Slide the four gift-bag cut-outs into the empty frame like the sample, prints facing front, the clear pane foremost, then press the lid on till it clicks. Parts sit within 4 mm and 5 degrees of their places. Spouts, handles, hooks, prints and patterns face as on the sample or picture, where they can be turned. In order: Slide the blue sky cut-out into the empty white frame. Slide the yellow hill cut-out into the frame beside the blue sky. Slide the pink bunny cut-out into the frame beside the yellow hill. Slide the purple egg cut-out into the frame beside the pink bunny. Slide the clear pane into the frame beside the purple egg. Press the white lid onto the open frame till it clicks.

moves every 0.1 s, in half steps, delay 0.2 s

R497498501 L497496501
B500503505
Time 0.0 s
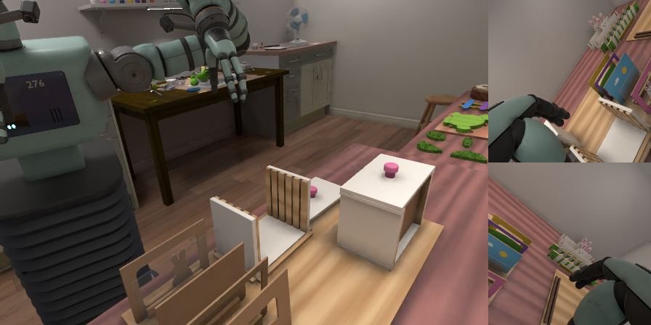C526 R428523336500600500549500413081t513490603i518589604m503590605e345472332 L492530391500600500452500588081t513510603i518411604m503410605e495512480

B498511517
R500496504 L500498504 B496521532
B494530546
B492537557
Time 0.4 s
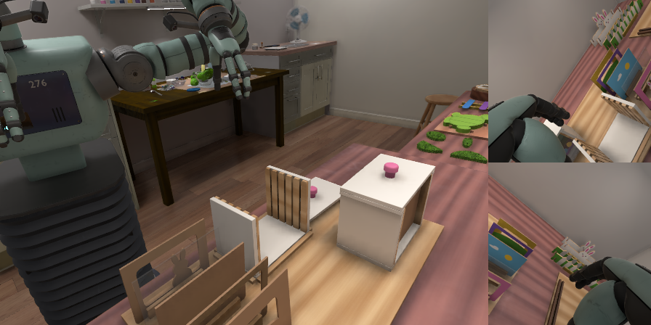C526 R433524339500600501552500414081t513490603i518589604m503590605e350472333 L495530397500600501449500586081t513510603i518411604m503410605e496512485

B491541565
B490543568
B490542566
B492538559
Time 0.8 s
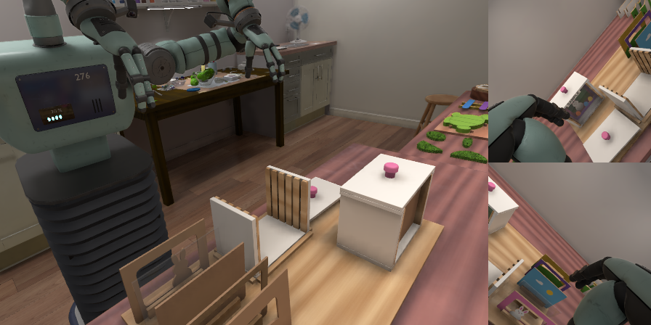C526 R464524366500600500566500425081t513490603i518589604m503590605e379472343 L514531434500600500434500575081t513510603i518411604m503410605e498512517

B493531550
B495523537
B497514522
hold
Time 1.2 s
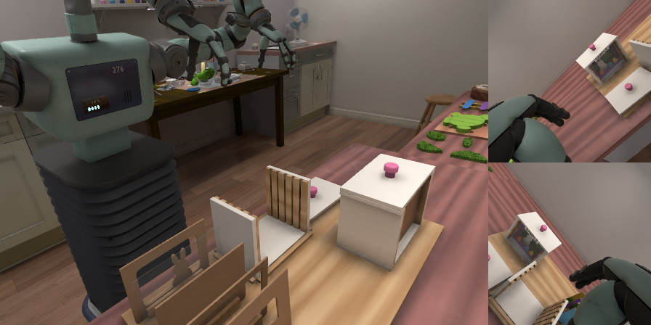C526 R486523395499600500578500438081t513490603i518589604m503590605e408472358 L524531471499600499422500562081t513510603i518411604m503410605e493512551

hold
hold
hold
hold
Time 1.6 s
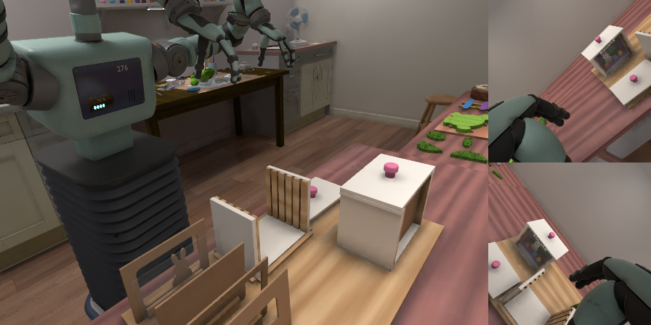C526 R488524398500600500580500440081t513490603i518589604m503590605e414472362 L524530475500600500420500561081t513510603i518411604m503410605e491511558

hold
hold
hold
hold
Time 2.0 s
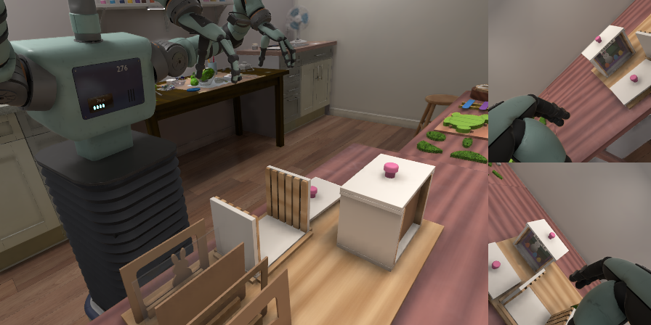C526 R488523399500600500580500440081t513490603i518589604m503590605e414472362 L524530476500600500420500561081t513510603i518411604m503410605e491512558

Rm500497500
Ri498500500m500480498
Ri496500500m500457483
Ri495500500m502453463
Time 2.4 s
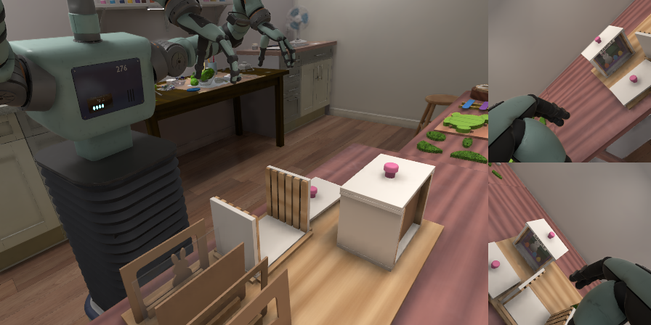C526 R488523399500600500580500440081t513490603i518589604m503588605e414472362 L524530475500600500420500561081t513510603i518411604m503410605e491512558

Rm502469463
Rm502488476
hold
Rm500499495
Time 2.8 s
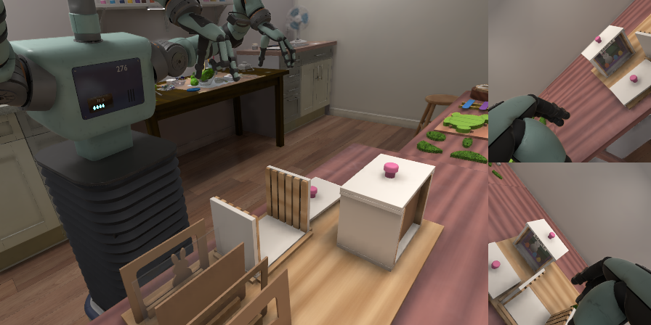C526 R488523399500600500580500440061t513490603i513588604m505538570e414472362 L524530476500600500420500561081t513510603i518411604m503410605e491512558

hold
L499498502
L503498499497498501500
L509500496494496503500e508512493
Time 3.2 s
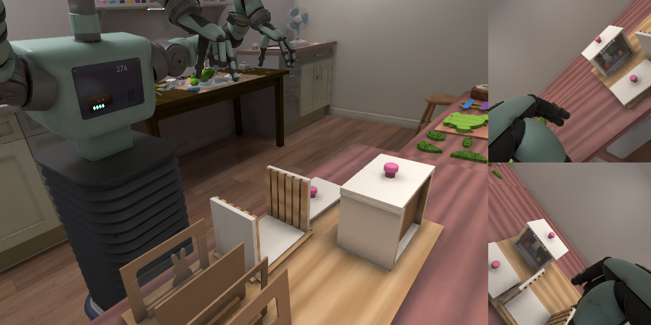C526 R488523399500600500580500440060t513490603i513587604m505537563e414472362 L524530476500600500420500561081t513510603i518411604m503410605e491512558

L516504491493496505500e517528489
L524510486491494504500e521530482
Re503504499 L527514476490494506500e526534478
Re501502498 L527516462489498508500e534538466
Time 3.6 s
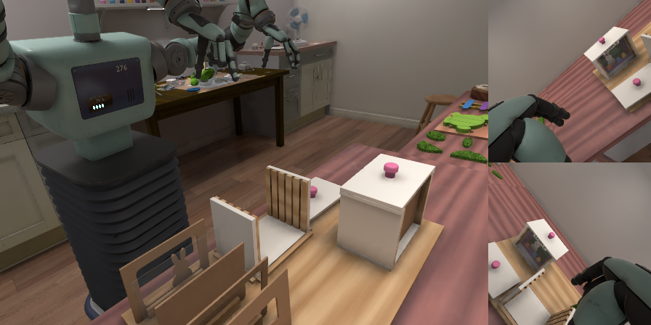C526 R488524399500600500580500440060t513490603i513587604m505537563e414472362 L528532474497600495419500558081t513510603i518411604m503410605e493515557

L524516447489500508500e540538456
L518518433492502507500e546532441
L514516421494506506500e548528433
L506512410498508504500e548518424
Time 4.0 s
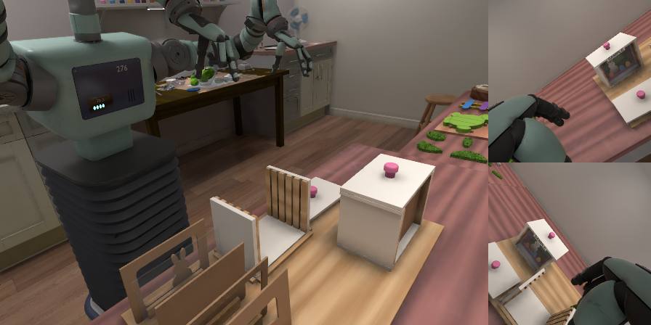C526 R488523399500600500580500440060t513490603i513587604m505537563e414472362 L534536464491599488418499557081t513510603i518411604m503410605e500523550

L498508403503510499500e546502416
L489500403505512496500e540490415
L484496407507512492500e533482415
L481492417508510489500e525474420
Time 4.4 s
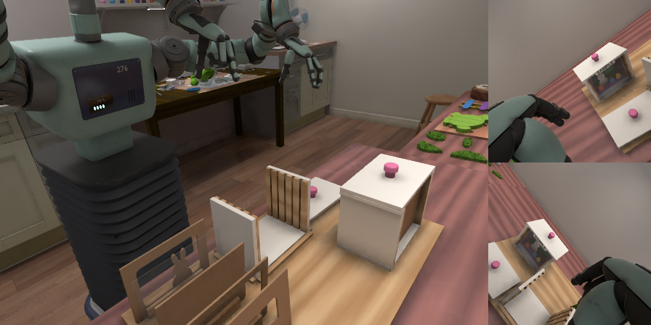C526 R488523399500600500580500440060t513490603i513587604m505537563e414472362 L536539447487599489421497561081t513510603i518411604m503410605e511525534

L481488430508508486500e518470430
L485488444507508488500e512474445
L488488459506506489500e507476458
L490490472505504491500e504482468
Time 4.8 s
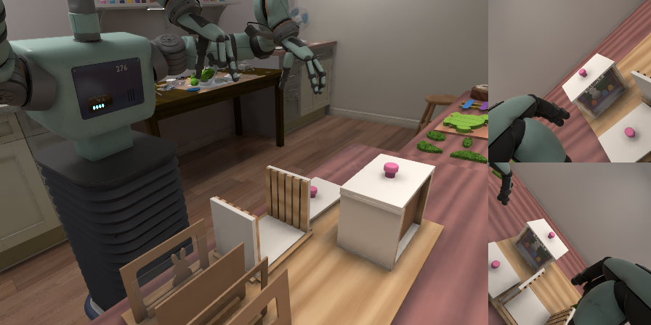C526 R488524399500600500580500440060t513490603i513587604m505537563e414472362 L533538427495600497427498568081t513510603i518411604m503410605e517519517

L493492487e501490485
Le501502494
hold
hold
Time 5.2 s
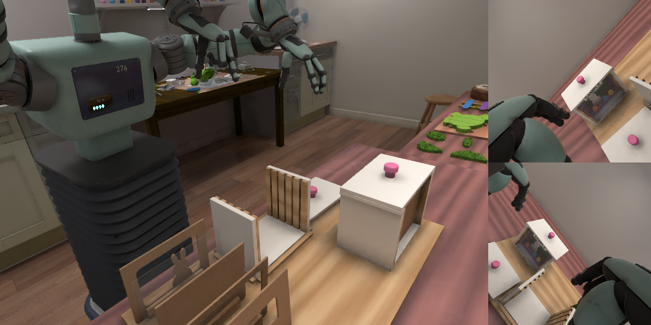C526 R488523399500600500580500440060t513490603i513587604m505537563e414472362 L532537422500600501428500570081t513510603i518411604m503410605e518514510

hold
L496498498
Rt500501501i500498501 Lt500499500i500501500m500502500
R494504481500502500500t500507501i500493501 L498504495t500493501i500507501m500507500
R493514458t500511501i500488501 L501516489t500489501i500512501m500512500
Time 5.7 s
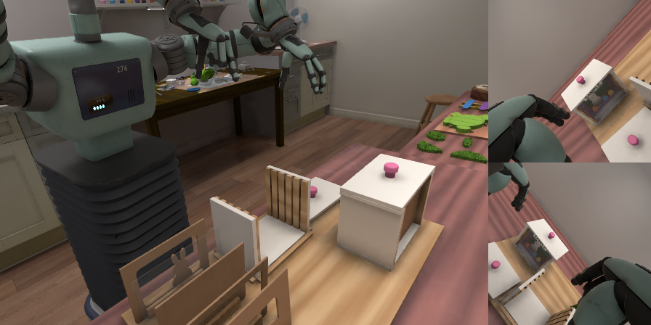C526 R488523399500600500580500440060t513490603i513587604m505537563e414472362 L532537422500600500428500570081t513510603i518411604m503410605e518515510

R491524433500504500500t500512501i500488500 L502526483t500485501i500514501m500512500
R488532414500506500500i500490500 L504532480t500487500i500512500m500512500
R487534406500506500500t500507499i500490500 L505542478t500488500i500511500m500512500
R487534406498508499500t500504498i500489500 L506548476t500497500i500502500m500505500
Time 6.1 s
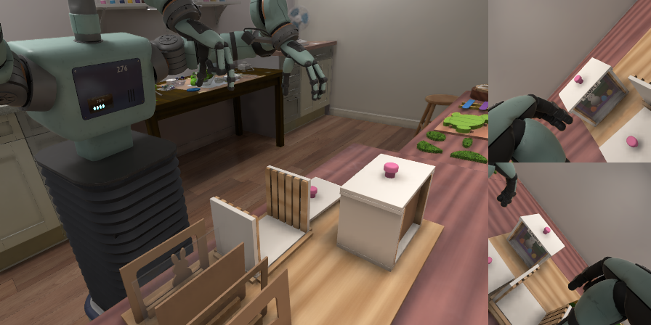C526 R488527390500600500578500438045t513498605i513576606m505537563e411475357 L533541420499600500428499570065t513500605i518423606m504421605e519517508

R487536406498508499500t500508499i500489500 L505552478t501484498i500509499m500505499
R488536405500508500500t500510500i500488500 L504554480t500496500i500503500m500503500
R488536405500508500500t500511500 L503554481t500499500i500502500m500502500
R488536405498506499500t500511500i500493500 L505554482t501486497i500511498m500508499
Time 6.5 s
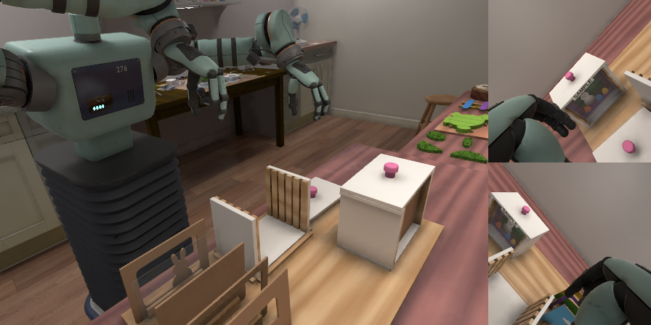C526 R486535369500600500575500434031t513507604i513563606m505537563e403481348 L535552415499600500428499570045t513489605i518432606m504431605e519524504

R488536405498506499500t500510500i500496500 L504556484t500501500i500501500m500501500
R487536406498508499500t500506500i500496499 L505556487m500501500
R490542410498508499500t501513497i503484495m500500498 L502554488498500499500t499508501
R493550417500508500500t500502500i500499500m500500499 L503552490
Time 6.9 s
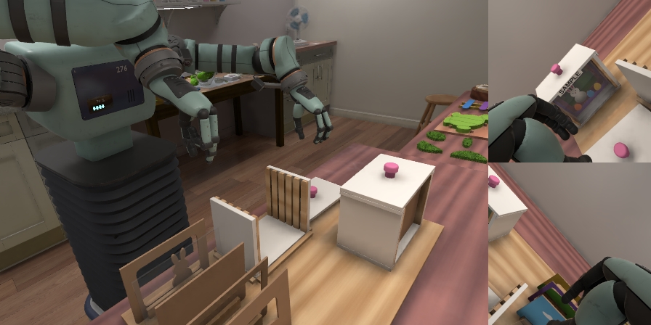C526 R484544347500600500572500430013t513520605i513554606m505536563e396489341 L537566410499600501428499570027t514478603i518441604m504437605e518532501

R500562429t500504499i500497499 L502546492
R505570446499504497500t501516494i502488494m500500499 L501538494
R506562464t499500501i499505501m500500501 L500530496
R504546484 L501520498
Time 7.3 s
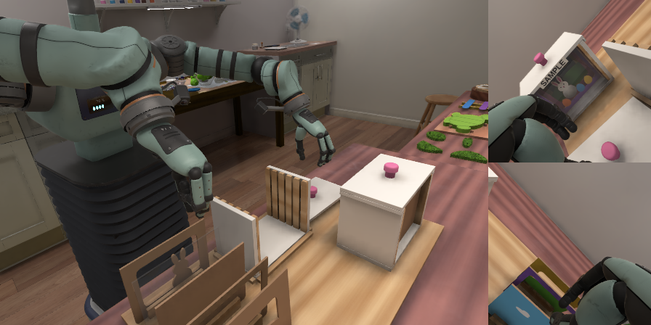C526 R484556329499600500568501427003t513526604i514548604m505537561e394497337 L538578408500600500428500570038t513486604i518436605m504435605e517539499

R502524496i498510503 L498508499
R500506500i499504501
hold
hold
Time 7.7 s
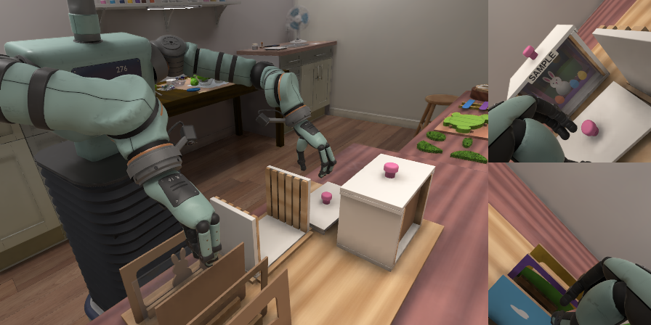C526 R485567323500600500567500426004t512528604i513551605m505537562e396503336 L538583407500600500428500570038t513486604i518436605m504435605e516542498

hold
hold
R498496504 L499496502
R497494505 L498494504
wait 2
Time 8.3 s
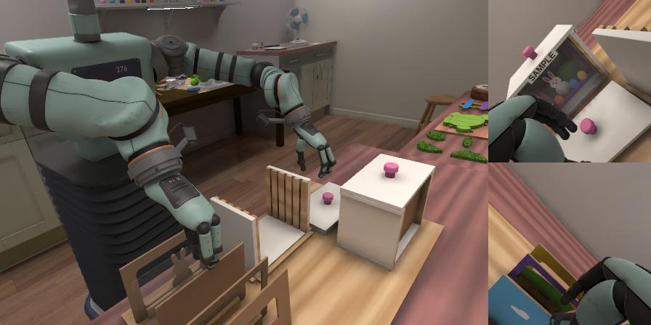C526 R485568323501600500567499426006t512526605i513552605m505537562e396504336 L538583407500600500428500570038t513486604i518436605m504435605e516542498

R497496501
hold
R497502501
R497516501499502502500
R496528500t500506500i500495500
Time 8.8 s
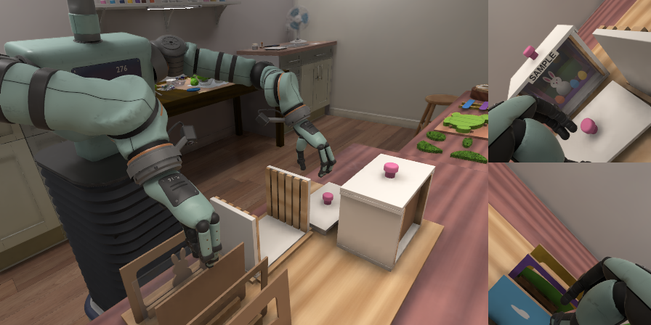C526 R485567323501600500567499426006t512526605i513552605m505537562e396503336 L538583407500600500428500570038t513486604i518436605m504435605e516541498

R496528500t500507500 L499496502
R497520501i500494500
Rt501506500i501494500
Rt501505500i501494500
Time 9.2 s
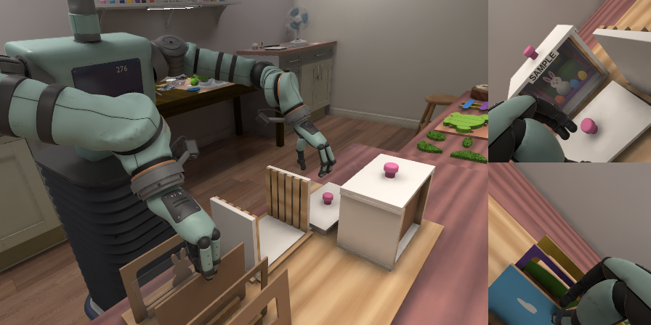C526 R484573323500600500566500425000t512531605i513548606m505537562e397506336 L538583407500600500428500570038t513486604i518436605m504435605e516541498

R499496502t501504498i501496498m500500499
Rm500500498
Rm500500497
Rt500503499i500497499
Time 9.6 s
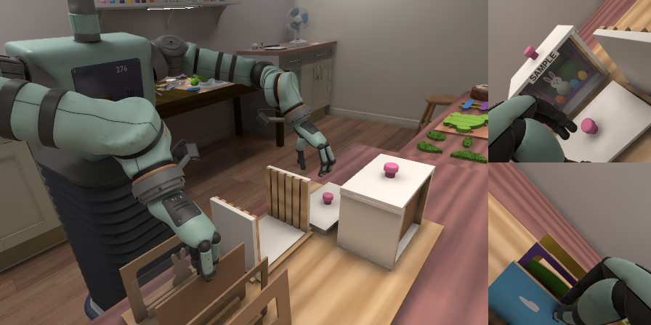C526 R484574323500600500566500425000t513534605i514546606m505537562e397507336 L538583407500600500428500570038t513486604i518436605m504435605e516541498

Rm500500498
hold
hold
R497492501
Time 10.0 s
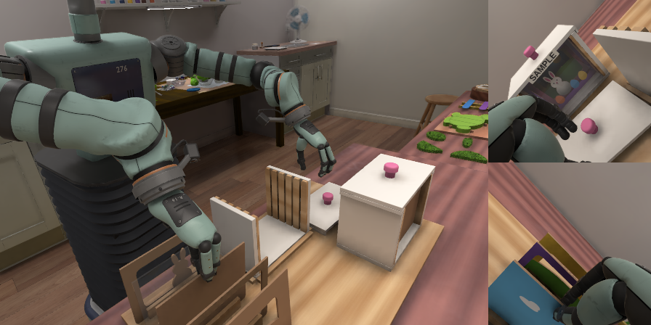C526 R484574323500600500566500425000t513534604i514546605m505537559e397507336 L538583407500600500428500570038t513486604i518436605m504435605e516541498

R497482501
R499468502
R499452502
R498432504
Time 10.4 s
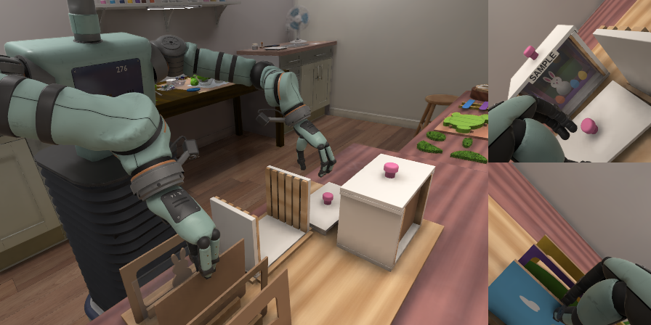C526 R484572323500600499566500425000t513534604i514546605m505537559e397506336 L538583407500600500428500570038t513486604i518436605m504435605e516541498

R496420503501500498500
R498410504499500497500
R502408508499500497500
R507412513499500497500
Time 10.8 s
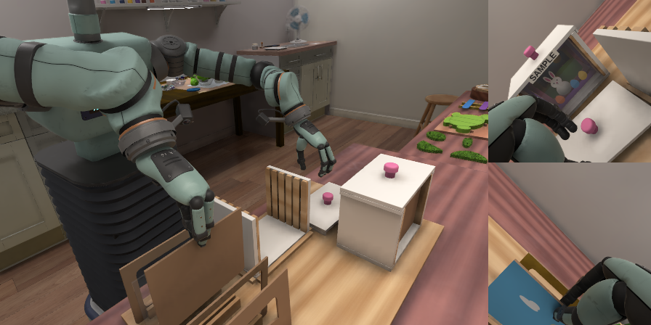C526 R484557323501600500566499425000t513534604i514546605m505537559e395499337 L538583407500600500428500570038t513486604i518436605m504435605e516541498

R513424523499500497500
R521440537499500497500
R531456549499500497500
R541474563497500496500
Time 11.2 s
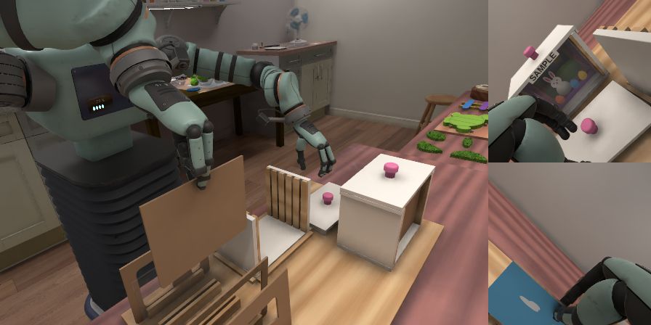C526 R487539327503600499566497425000t513534604i514546605m505537559e394491339 L538583407500600500428500570038t513486604i518436605m504435605e516541498

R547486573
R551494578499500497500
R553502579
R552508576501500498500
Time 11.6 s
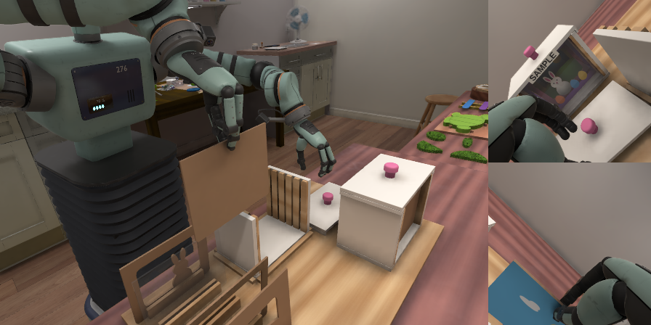C526 R496534341505600498566495425000t513534604i514546605m505537559e403487344 L538583407500600500428500570038t513486604i518436605m504435605e516541498

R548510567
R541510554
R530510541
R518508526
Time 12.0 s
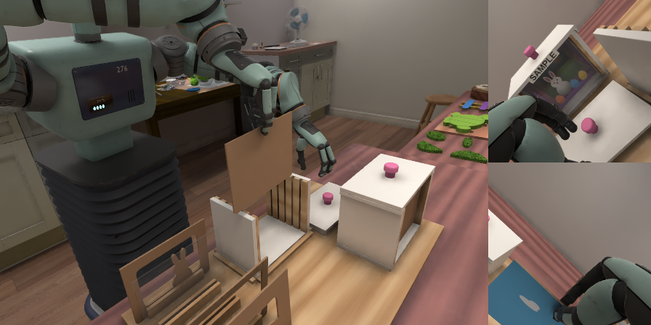C526 R508537357506600498566495425000t513534604i514546605m505537559e416487353 L538583407500600500428500570038t513486604i518436605m504435605e516541498

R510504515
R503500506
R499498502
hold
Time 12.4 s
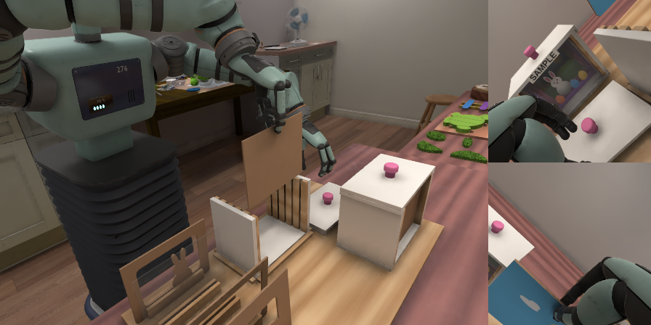C526 R512539362506600498566495425000t513534604i514546605m505537559e422488357 L538583407500600500428500570038t513486604i518436605m504435605e516541498

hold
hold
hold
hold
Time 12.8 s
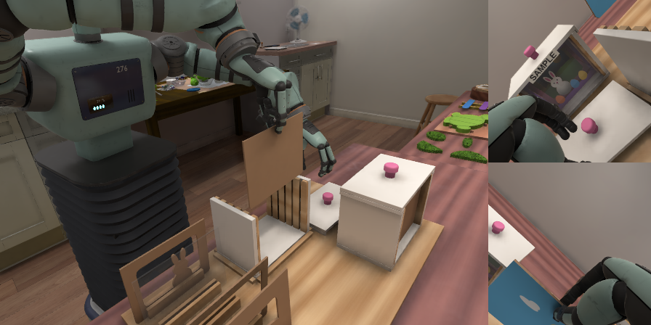C526 R513539363506600498566495425000t513534604i514546605m505537559e422489358 L538583407500600500428500570038t513486604i518436605m504435605e516541498

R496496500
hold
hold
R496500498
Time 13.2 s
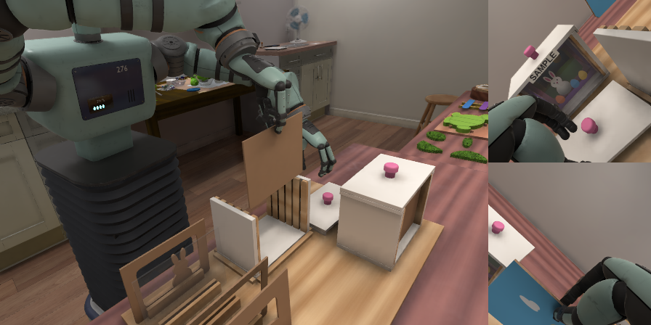C526 R512539362506600498566495425000t513534604i514546605m505537559e422489357 L538583407500600500428500570038t513486604i518436605m504435605e516541498

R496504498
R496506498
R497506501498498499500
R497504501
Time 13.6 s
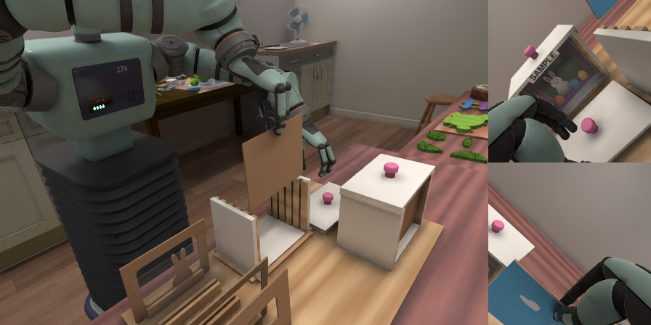C526 R512540362506600498566495425000t513534604i514546605m505537559e422489357 L538583407500600500428500570038t513486604i518436605m504435605e516541498

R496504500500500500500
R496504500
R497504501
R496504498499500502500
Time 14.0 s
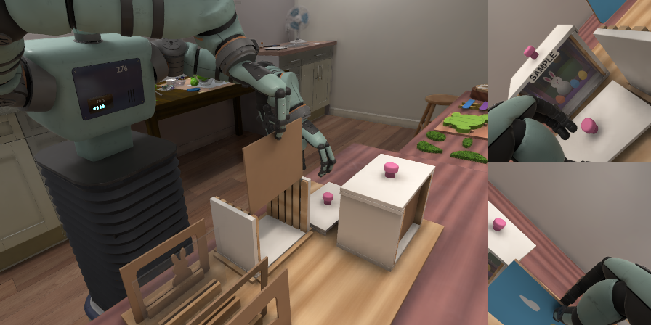C526 R512542362506600498567494426000t513534604i514546605m505537559e422490357 L538583407500600500428500570038t513486604i518436605m504435605e516541498

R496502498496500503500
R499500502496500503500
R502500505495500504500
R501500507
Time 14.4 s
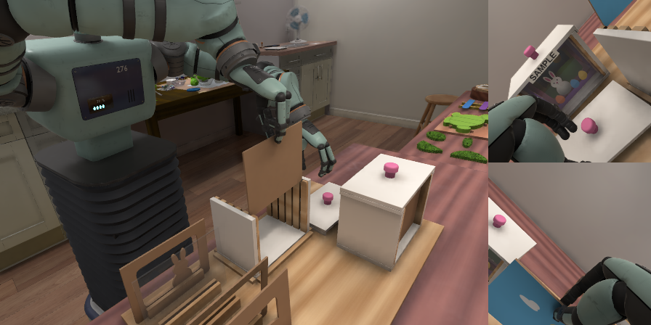C526 R512543362505600496567494426000t513534604i514546605m505537559e423490357 L538583407500600500428500570038t513486604i518436605m504435605e516541498

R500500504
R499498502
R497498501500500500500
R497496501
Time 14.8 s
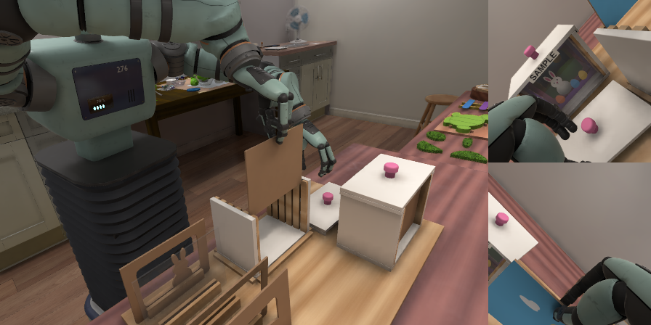C526 R513544363503600494567494426000t513534604i514546605m505537559e424490359 L539583407500600500428500570038t513486604i518436605m504435605e516541498

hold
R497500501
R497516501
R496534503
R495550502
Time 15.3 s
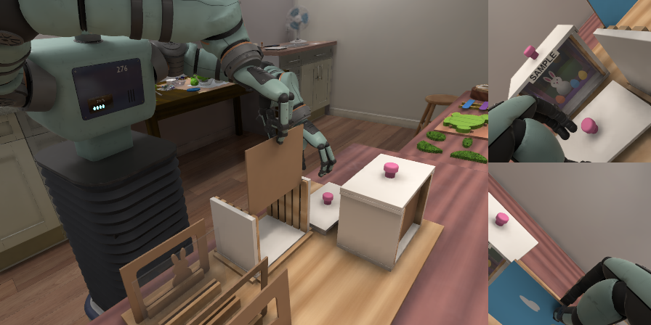C526 R513544363503600494567494426000t513534604i514546605m505537559e425490359 L538583407500600500428500570038t513486604i518436605m504435605e516541498

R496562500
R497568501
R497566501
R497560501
